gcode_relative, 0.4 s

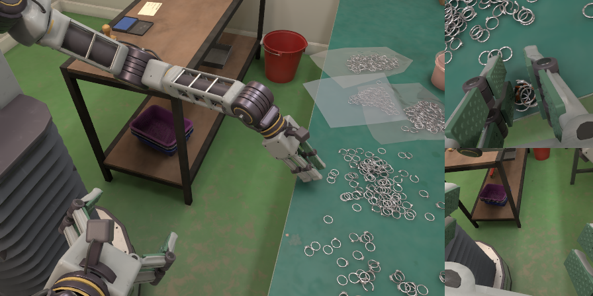R 531 -79 248, -18 86 -47, 91 -4 -42, 112. L 779 293 37, 70 -1 -72, -9 -99 -8, 22. Camera 743 -287 700, -21 64 -74, 95 32 0

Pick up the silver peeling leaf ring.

T2 G91 G1 X0.0 Y-0.4 Z9.8 A0.0 B0.0 C0.0 S16.8
